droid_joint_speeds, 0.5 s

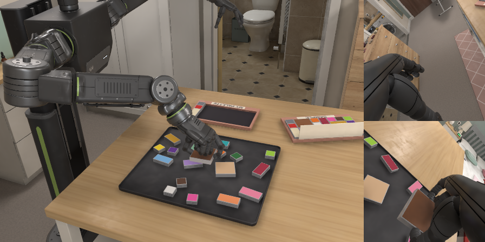R joints 112 68 -122 101 -113 50 -129, 564 -365 962, 0 0 -100, 99 -13 0, 34, tips 13 7 95, 13 71 95, 5 38 53, -8 35 49, -18 34 44. L joints 125 69 -112 105 77 -71 49, 539 359 1092, 0 0 -100, -98 -20 0, 81, tips 13 10 103, 18 -89 104, 3 -90 105, -11 -90 102, -24 -88 86. Torso joints 700. Base. Camera 704 -1089 1496, -22 83 -50, 97 23 -5

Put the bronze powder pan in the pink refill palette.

[-0.01, -0.02, 0.01, 0.03, -0.03, 0.02, 0.05, 0.76, 0.000, 0.000, 0.000, 0.000, 0.000, 0.000, 0.000, 0.000, 0.000, 0.000, 0.000, 0.000, -0.001, 0.003, -0.001, 0.00, 0.00, 0.00, 0.00, 0.00, 0.00, 0.00, 0.00, 0.000, 0.000, 0.000, 0.000, 0.000, 0.000, 0.000, 0.000, 0.000, 0.000, 0.000, 0.000, 0.000, 0.000, 0.000, 0.000, 0.000, 0.000, 0.000]
